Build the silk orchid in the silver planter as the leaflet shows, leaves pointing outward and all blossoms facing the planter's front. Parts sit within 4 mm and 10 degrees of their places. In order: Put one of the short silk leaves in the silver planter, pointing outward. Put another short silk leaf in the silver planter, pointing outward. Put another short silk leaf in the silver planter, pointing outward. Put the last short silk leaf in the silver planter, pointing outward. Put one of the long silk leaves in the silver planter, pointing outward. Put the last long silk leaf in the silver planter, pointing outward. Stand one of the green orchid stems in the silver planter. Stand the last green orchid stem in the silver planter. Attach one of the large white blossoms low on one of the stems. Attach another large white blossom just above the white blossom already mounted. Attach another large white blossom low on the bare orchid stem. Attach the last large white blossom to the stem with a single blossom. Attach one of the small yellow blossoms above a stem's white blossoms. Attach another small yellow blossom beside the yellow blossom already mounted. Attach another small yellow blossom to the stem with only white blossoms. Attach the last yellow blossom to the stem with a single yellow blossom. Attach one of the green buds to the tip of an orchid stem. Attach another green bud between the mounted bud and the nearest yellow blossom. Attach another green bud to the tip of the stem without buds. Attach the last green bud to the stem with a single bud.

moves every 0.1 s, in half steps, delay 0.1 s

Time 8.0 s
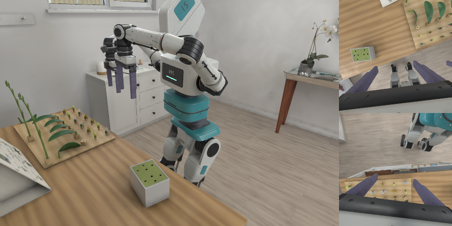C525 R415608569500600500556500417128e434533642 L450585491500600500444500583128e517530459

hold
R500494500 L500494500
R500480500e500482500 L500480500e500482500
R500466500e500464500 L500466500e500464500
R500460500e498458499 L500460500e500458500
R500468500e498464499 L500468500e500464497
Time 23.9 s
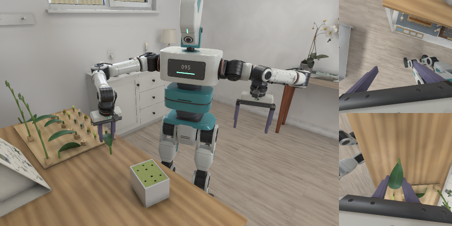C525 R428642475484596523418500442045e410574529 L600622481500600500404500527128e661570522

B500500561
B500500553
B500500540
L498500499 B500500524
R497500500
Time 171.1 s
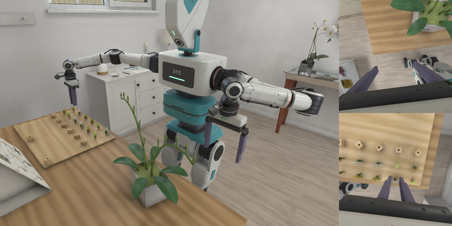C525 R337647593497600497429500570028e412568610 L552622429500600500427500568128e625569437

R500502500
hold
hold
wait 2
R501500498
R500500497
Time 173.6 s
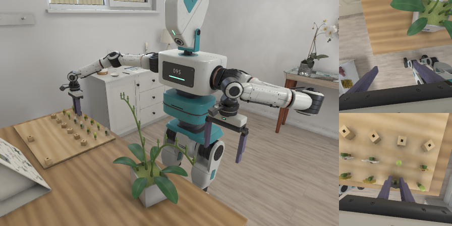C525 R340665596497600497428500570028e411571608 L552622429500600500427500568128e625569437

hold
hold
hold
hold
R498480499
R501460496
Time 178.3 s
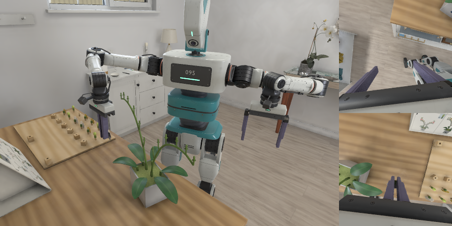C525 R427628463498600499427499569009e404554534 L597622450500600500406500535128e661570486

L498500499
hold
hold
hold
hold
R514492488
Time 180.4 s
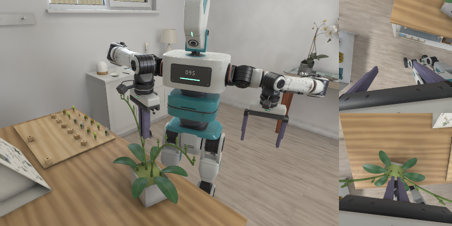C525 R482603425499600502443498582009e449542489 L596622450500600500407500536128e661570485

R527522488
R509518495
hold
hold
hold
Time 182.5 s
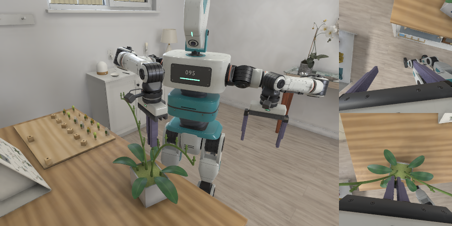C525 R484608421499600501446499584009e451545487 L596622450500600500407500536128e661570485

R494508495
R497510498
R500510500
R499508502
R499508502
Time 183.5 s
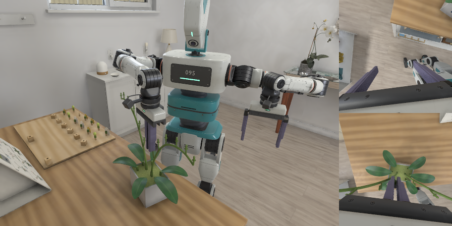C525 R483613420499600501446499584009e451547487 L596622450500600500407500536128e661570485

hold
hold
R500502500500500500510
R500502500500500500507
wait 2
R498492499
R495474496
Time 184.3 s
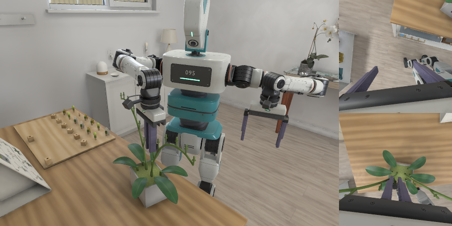C525 R483613420499600501446499584016e451547487 L596622450500600500407500536128e661570485

R492456494
R488446493
R480452500500498500500
R461476518500494500500
R439502539499490502512
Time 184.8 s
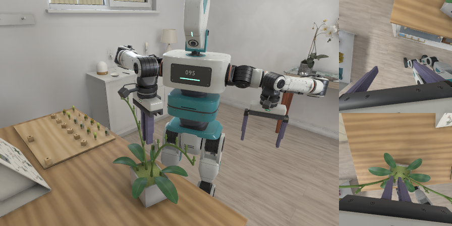C525 R479601420499600501445499583016e449542489 L596622450500600500407500536128e661570485

R426524554499488502500
R421536560499488502500
R421542563500488500500
R423544564500488500500
R423546564500490500500e429512566
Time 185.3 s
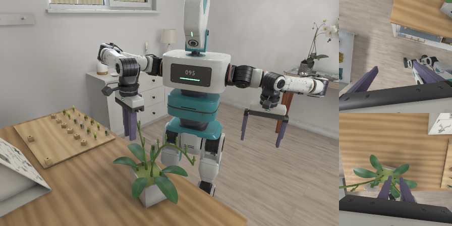C525 R459610435498600499436500577028e424545505 L596622450500600500407500536128e661570485

R424546565502490501500
R424544565502490501500
R426546567500492500500
R426546567500492500500
R427546565500490500500
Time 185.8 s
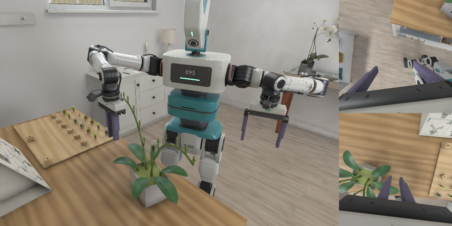C525 R438622453498600498429500570028e408551525 L596622450500600500407500536128e661570485

R426548567500490500500
R428546568499492502500
R428544568500492503500
R429546569502492501500
R429546569500492500500e488524584
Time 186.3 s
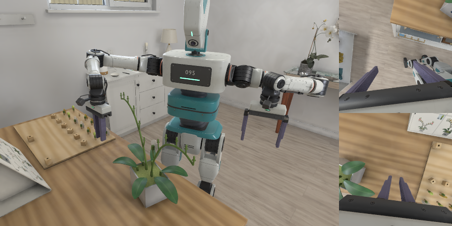C525 R418635471497600497423500564028e400559547 L596622450500600500407500536128e661570485

R432544569500492500500e493524581
R436540567e498522574
R444536560500498500500
R459526544
R472518529
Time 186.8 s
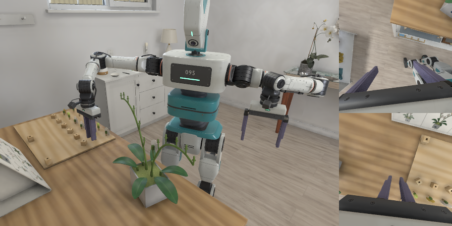C525 R400646488498600496420501560028e399565566 L596622450500600500407500536128e661570485

R487508513500500503500
hold
hold
hold
B493500494
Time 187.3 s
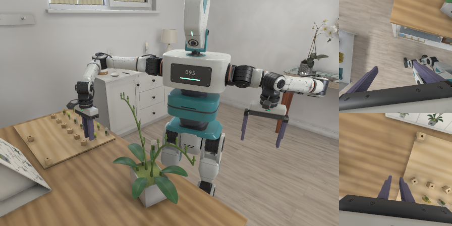C525 R398648491497600496420500560028e399566567 L596622450500600500407500536128e661570485

B479500484
B463501473
R500498507 B454501467
L500498503 B455501467
R500500500 B465501473
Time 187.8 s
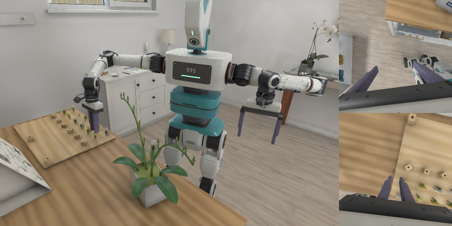C525 R400648518497600496425500567028e409566598 L594622461500600500410500543128e662569490

B482501485
R499500494 L501502496
hold
hold
hold
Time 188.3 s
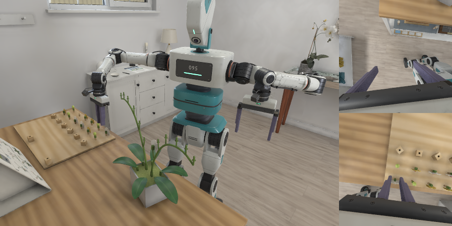C525 R402648529497600496428500569028e412566605 L593622464500600500412500547128e662570491

R502500501 L500500503
hold
hold
hold
R502514504
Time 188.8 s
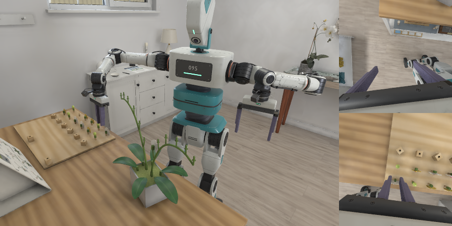C525 R402648529497600496428500569028e412566605 L593622464500600500412500547128e662570491

R504528508
R506544512
R507554513
R509556512
R510550507
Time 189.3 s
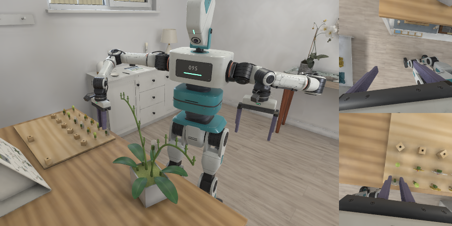C525 R403658532497600497428500569028e412568605 L593622465500600500412500547128e662570491

R506536505
R502524504
hold
R500502500
hold
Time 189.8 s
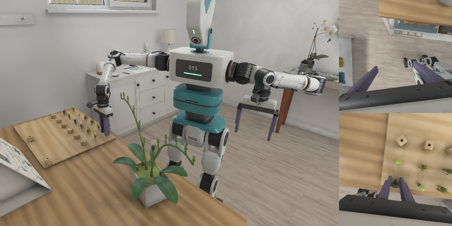C525 R404665533497600497428500569028e412569604 L593622465500600500412500547128e662570491

R500500500500502500472
hold
hold
hold
hold
hold
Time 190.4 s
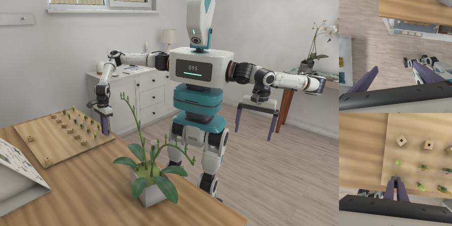C525 R404665533497600497429500570009e412569604 L593622465500600500412500547128e662570491

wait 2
R500482500
R502464497
R510454490500502500500
R520454480501506498500
R532458464503508500500
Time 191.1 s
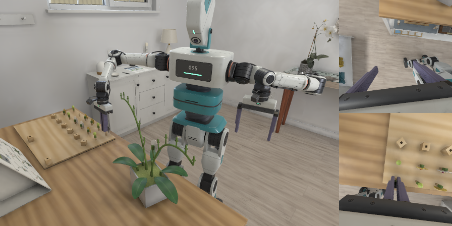C525 R406658532497600496429500571009e412568605 L593622465500600500412500547128e662570491

R543464455503508500500
R539472459501506498500e493482457
R528480471500504500500
R514490485
hold
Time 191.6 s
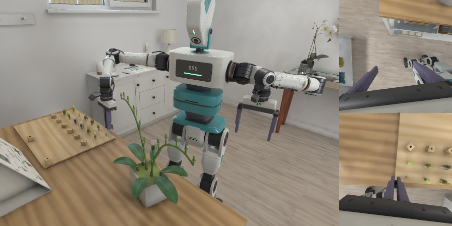C525 R415650522496600498434499575009e411564596 L593622465500600500412500547128e662570491

hold
hold
hold
B501500501
B509500510
B524501526
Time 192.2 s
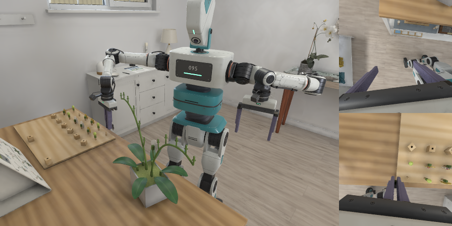C525 R415650521497600498433499575009e410564594 L594622465500600500411500546128e662570491

B539501543
R500502493 L499504494 B549502554
L501502498 B552503558
R501500498 B549503555
B540502545
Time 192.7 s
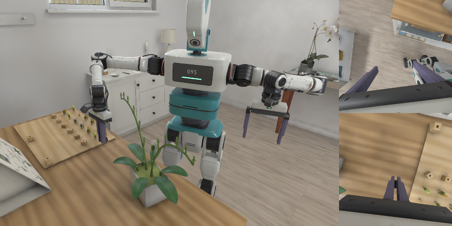C525 R417650477497600498421499561009e398564543 L603622453500600500405500530128e665570492

B527501530
R499498504 B511500513
R498498506 L498498503
R498498506
hold
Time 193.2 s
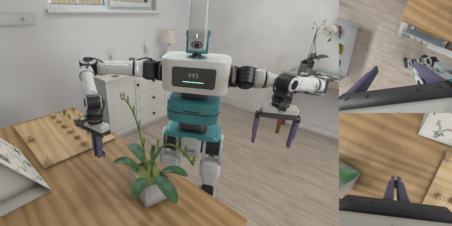C525 R419650459497600497417499555009e396564530 L607622449500600500403500523128e666570492

hold
L501500498
hold
hold
hold
R512486491
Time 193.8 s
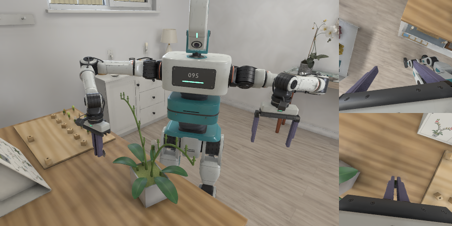C525 R419650459497600497417499555009e396564530 L607622449500600500403500523128e666570492

R527470481
R542454469500502500500
R553444460500504500500
R561434456500506500500
R567432456503510500500
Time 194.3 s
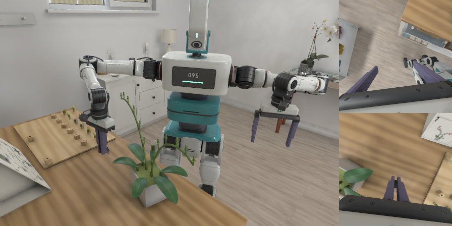C525 R430639452497600497418499557009e399559518 L607622449500600500403500522128e666570492

R568432454503510500500e528456434
R568432454501510498500
R570432455500512500500
R571434457500512500500
R573436455501512498500
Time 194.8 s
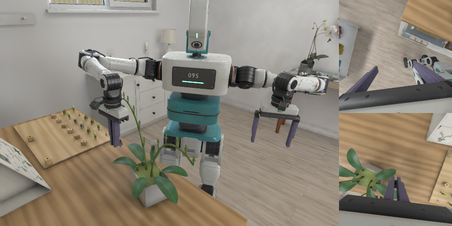C525 R449620439497600499424498565009e409548500 L607622449500600500403500523128e666570492

R575436455501512498500
R577440456500512500500
R579442457500514500500
R580444455501514498500
R581448457501514498500
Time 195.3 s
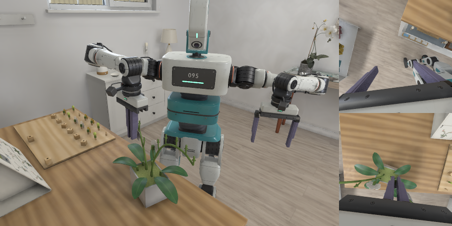C525 R470603427497600500433498574009e427539484 L607622449500600500403500523128e666570492

R583454455498516499500
R581462457498516499500
R571476461500514500500
R554492466500514500500
R530506478
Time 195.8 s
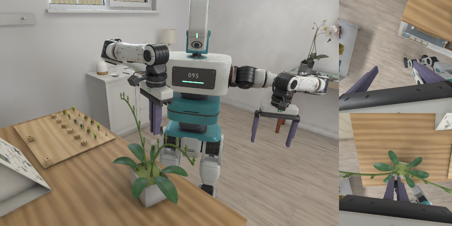C525 R491593416498600502444497583009e448536473 L607622449500600500403500523128e666570492

R509512489
R499508494498502499500
hold
hold
hold
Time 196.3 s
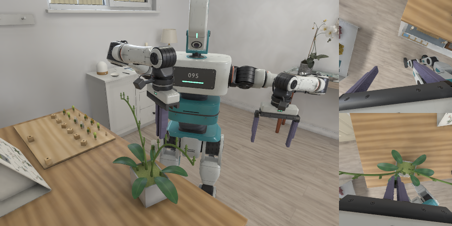C525 R493594414498600501447498585009e449537472 L607622449500600500403500523128e666570492

hold
hold
R499500502
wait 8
R498500499
R494500498
R491500495
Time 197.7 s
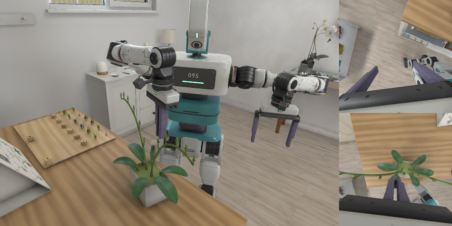C525 R493594414498600501447498585009e449537472 L607622449500600500403500523128e666570492

R489500494
R489502494
R490502493
R492502494
R492504497
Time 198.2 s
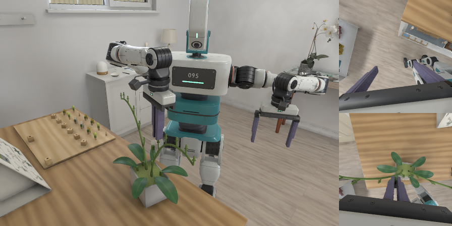C525 R490595412498600502447498585009e448538472 L607622449500600500403500523128e666570492

R494506498
R497508498e499496502
R498510499
R500508500
R500508500
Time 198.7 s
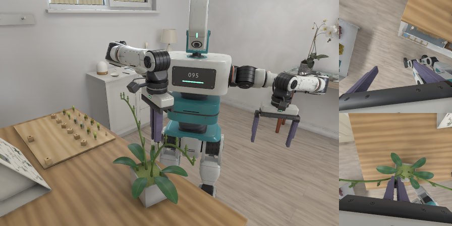C525 R489597412498600501447498585009e448537472 L607622449500600500403500523128e666570492

R500508500
R500510500
R500508500
hold
hold
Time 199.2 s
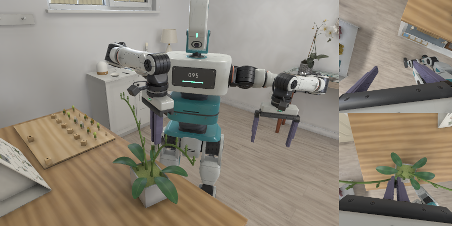C525 R489599412498600501447498585009e447538472 L607622449500600500403500523128e666570492

R500500500500500500510
R500500500500500500507
hold
hold
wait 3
R497484498
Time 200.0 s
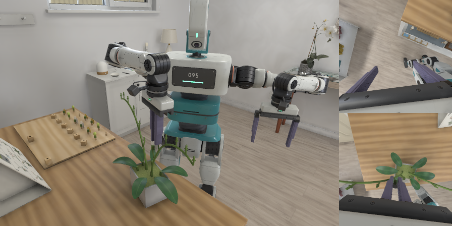C525 R489599412498600501447498585016e447538472 L607622449500600500403500523128e666570492

R494466495
R490450493
R488446493500498500500
R468464503500492500500
R442490516499484502500
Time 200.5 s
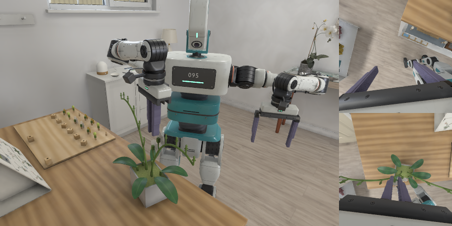C525 R485588411498600501445498583016e448535473 L607622449500600500403500523128e666570492

R417516529499478502500
R402536538499474502512
R397550545500472500500
R395556548500474500500
R393558547500476500500
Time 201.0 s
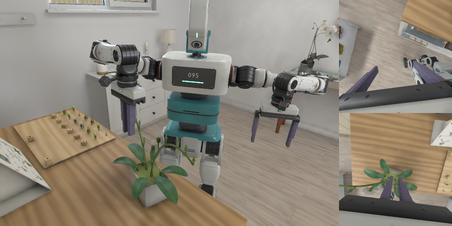C525 R459598421497600499427499568028e424540486 L607622449500600500403500523128e666570492

R393558547500478500500
R395558548500478500500e434532573
R397560549499478502500
R398560547499480502500
R396562546500480500500
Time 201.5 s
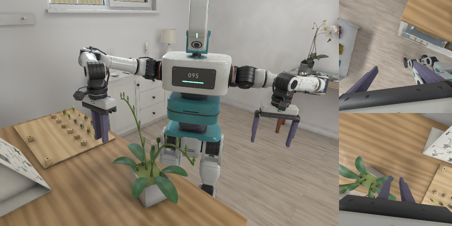C525 R430614434498600497414499551028e405550506 L607622449500600500403500523128e666570492

R396562546500480500500
R398562547499480502500
R398560547499480502500
R396560546500480500500
R396562546500482500500
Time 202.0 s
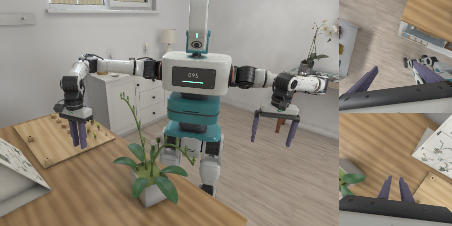C525 R401631446499600496406500534028e398561524 L607622449500600500403500523128e666570492

R399562546499484502500e493516542
R407556542499488502500
R419546536499494502500
R438536528
R457526520
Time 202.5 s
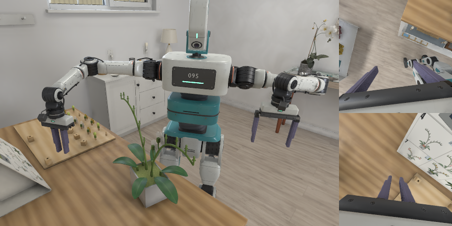C525 R378645457499600496403500525028e396565532 L607622449500600500403500523128e666570492

R477514510
R492504504
hold
R501498498500498500500
R500500500
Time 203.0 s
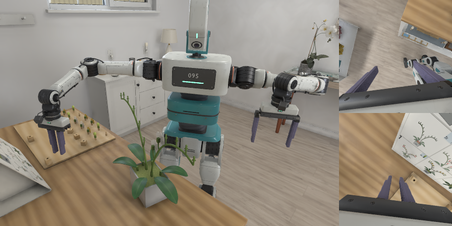C525 R375647458499600495403500525028e396566532 L607622449500600500403500523128e666570492

hold
hold
B500500494
B500500482
B499500468
R499500502 B499500454
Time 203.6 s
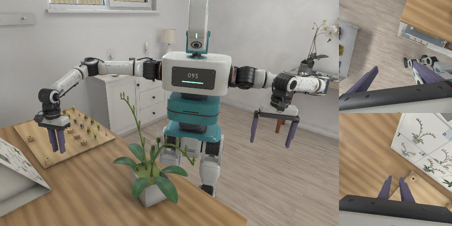C525 R372647464498600496404500528028e396566540 L604622446500600500403500526128e664570486

R499500504 L497500500 B500500443
B500500435
R500500500500502500500 L498500499 B500500430
B500500428
R499500502 B500500430
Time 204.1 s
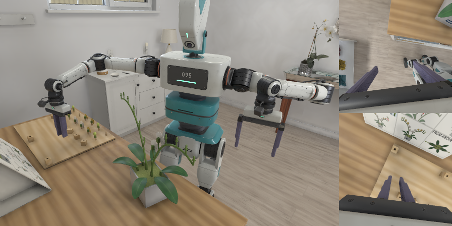C525 R360647505497600496414500550028e401566574 L580622433500600500412500548128e647570455

B499500434
B499500441
R501500498 B500500451
B500500464
B500500478
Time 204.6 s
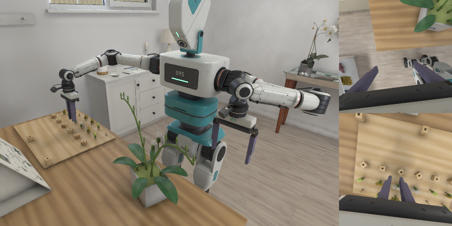C525 R357647545497600496427500568028e412566601 L556622426500600500425500566128e628570434

R501500498 L503500500 B500500491
R501500496500498500500
hold
hold
hold
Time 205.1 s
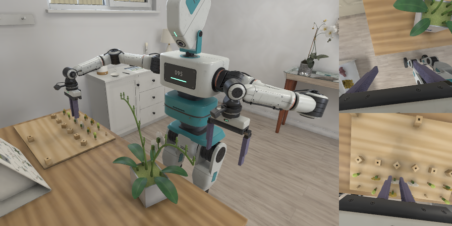C525 R357647549497600496428500570028e412566603 L553622425500600500427500568128e626570433

R502514501
R505530504
R508546506
R508556509
R508556509
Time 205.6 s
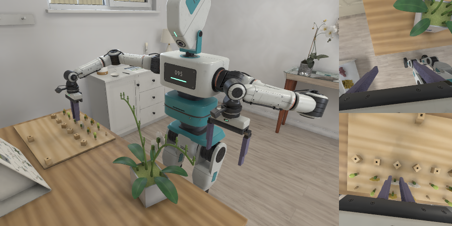C525 R358655550497600497428500570028e412568603 L553622425500600500427500568128e626570433

R508550506
R505538504
R502524504
R503512502
hold
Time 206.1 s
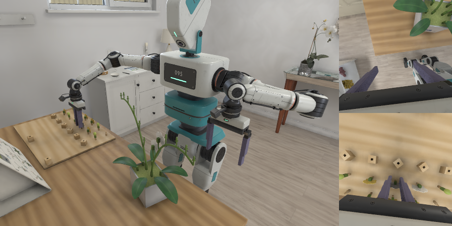C525 R360665551497600497428500570028e412570602 L553622425500600500427500568128e626570433

R500500500
R499500502500500500472
R500500500
hold
hold
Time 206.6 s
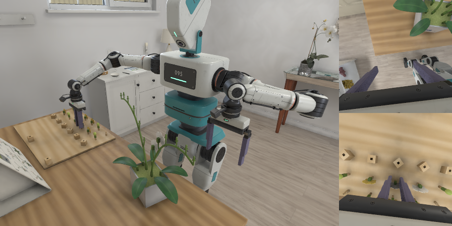C525 R360666552497600496428500570020e412570602 L553622425500600500427500568128e626570433

hold
hold
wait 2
R501480498
R501458498
R508440496
